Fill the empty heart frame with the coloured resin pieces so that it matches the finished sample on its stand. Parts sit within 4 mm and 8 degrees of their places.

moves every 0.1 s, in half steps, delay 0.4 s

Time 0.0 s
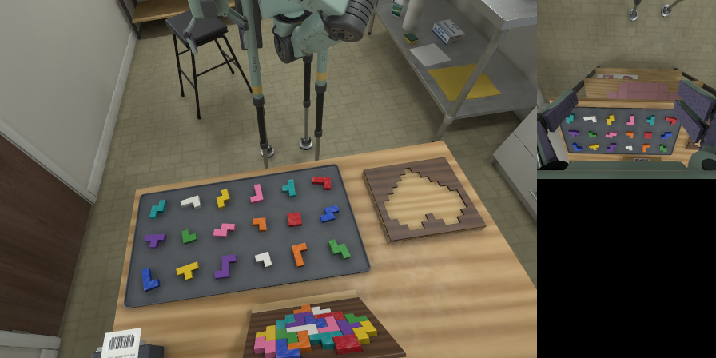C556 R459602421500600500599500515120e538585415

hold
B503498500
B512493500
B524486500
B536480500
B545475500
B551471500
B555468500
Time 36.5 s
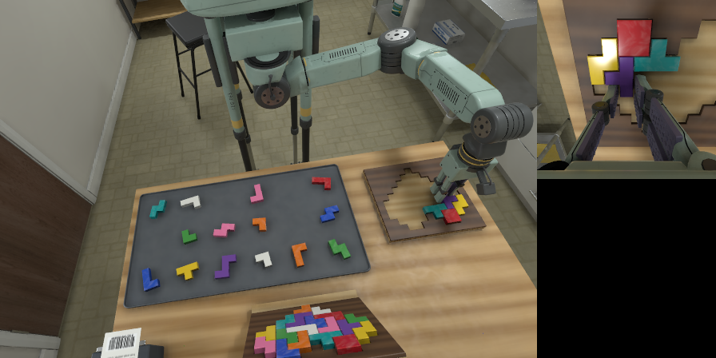C556 R599666344500600500401500487022e577621431

R434470492
R396472489500498500500
R370480486500496500500
R356486485
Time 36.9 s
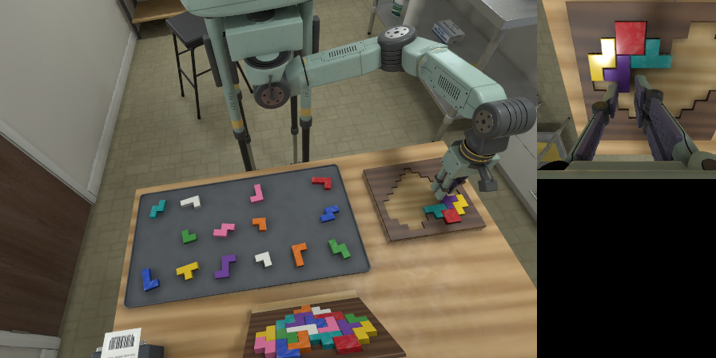C556 R598662344500600500401500487022e576619430

R352494483500496502500
R346496483500494502500
R350500483e494482452
R348500483502496502500e490480440
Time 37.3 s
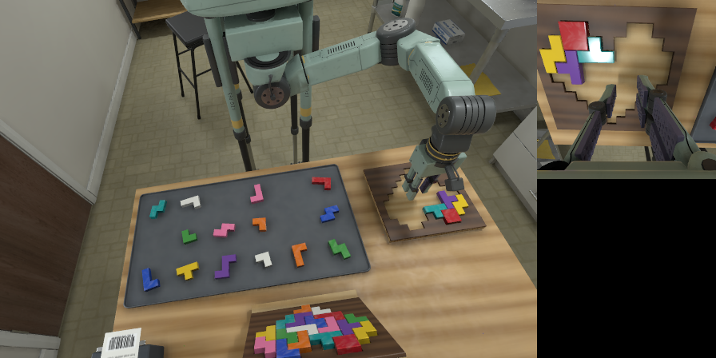C556 R575657342501600500401501485028e575615431

R352500483502496502500
R348500483500494502500
R348500483e475480411
R350500483500496502500e473502395
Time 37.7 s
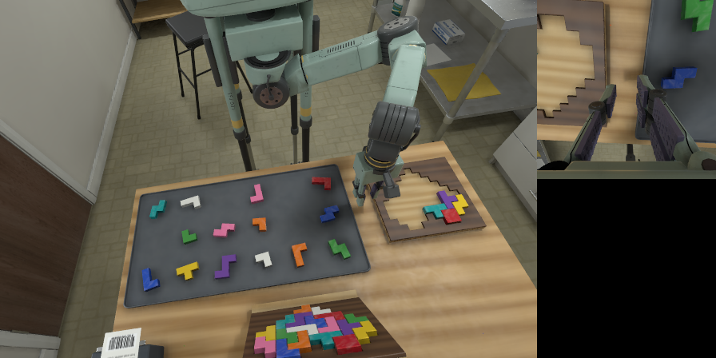C556 R543656339501600500402501482028e574610424

R348500483500496502500e462500387
R349500481500496502500e450508378
R348500483500496502500e438502382
R346500483500494502500e424512377
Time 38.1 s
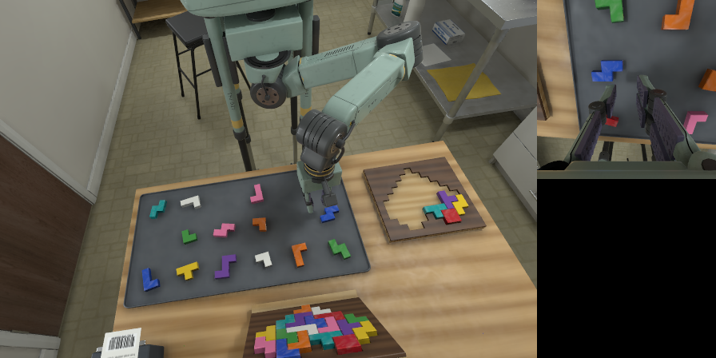C556 R512656336501600500402501478028e569604408

R350500483e412508385
R348502483500496502500e397498397
R350504483498496502500e391498408
R354508483498496502500e385518412
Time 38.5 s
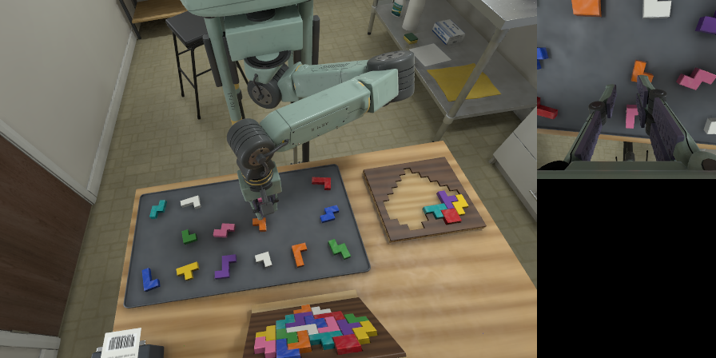C556 R480657332501600500403501475028e558604383

R368514484498496502500e390520428
R384518486498496502500e402512449
R422520491
R458520493
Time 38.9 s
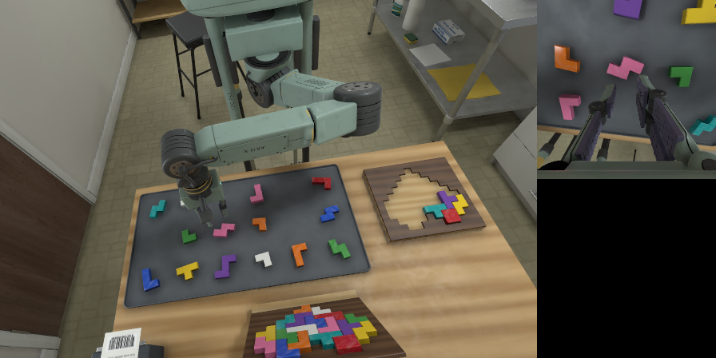C556 R449657329501600500404501472028e536605360

R486516494
R498510498
R502506500
hold
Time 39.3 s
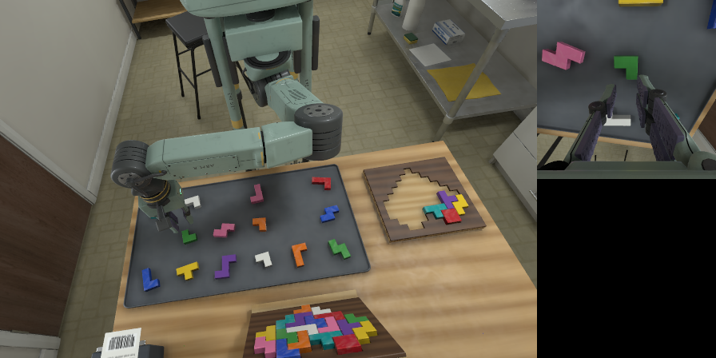C556 R428661327501600500405501470028e516607349

hold
hold
R498510500
R498522500500498500500
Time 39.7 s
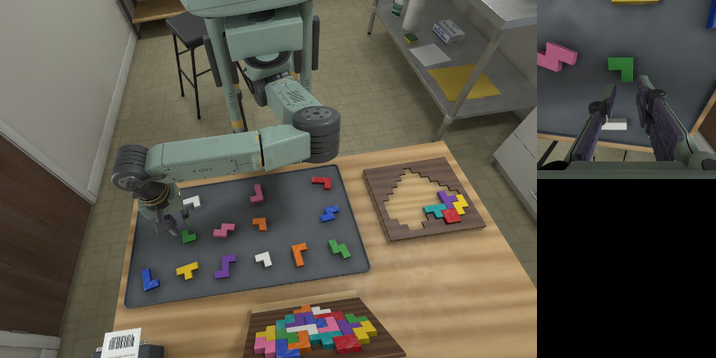C556 R427663327500600500405500470028e515609348

R500528498
R500524500500500500481
R500516500
hold
R500500500
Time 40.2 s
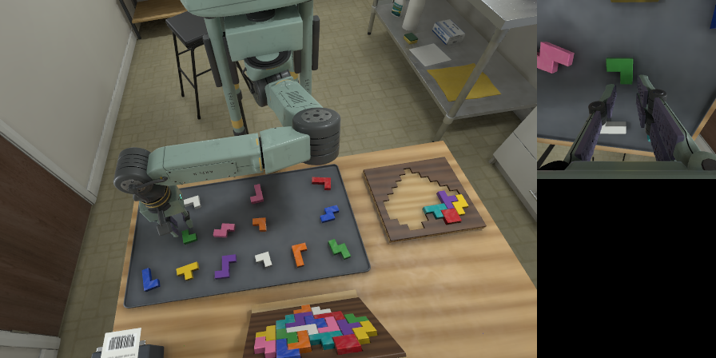C556 R427666327500600500405500469028e515609347

hold
hold
hold
hold
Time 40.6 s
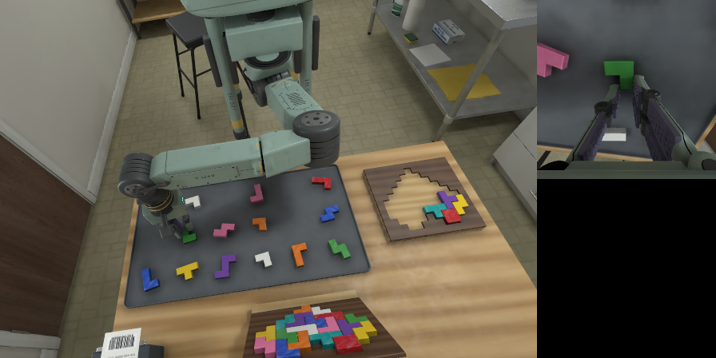C556 R427669326500600500405500469017e515611347

R500498500
R500488500
R502476500
R510468502
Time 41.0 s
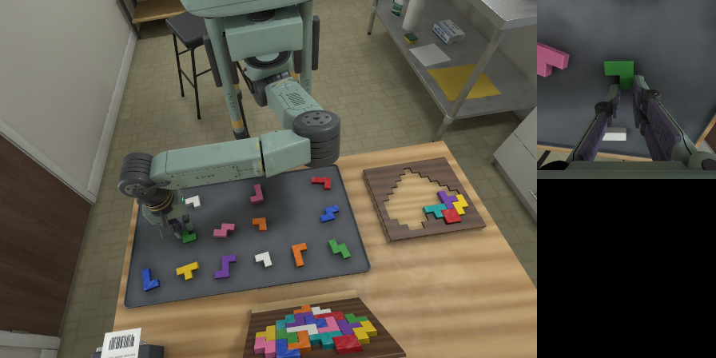C556 R427668327500600500405500469016e515611347

R526464505
R564462510500502500500
R602464515502504500500
R633472520502504500500e616504560
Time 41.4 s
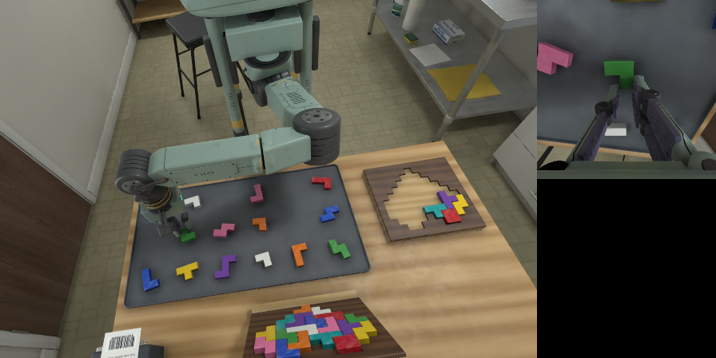C556 R427665327500600500405500469016e515610347

R647482523502504500500e624518572
R653492523502504498500
R655498525502504498500
R653502525502504498500
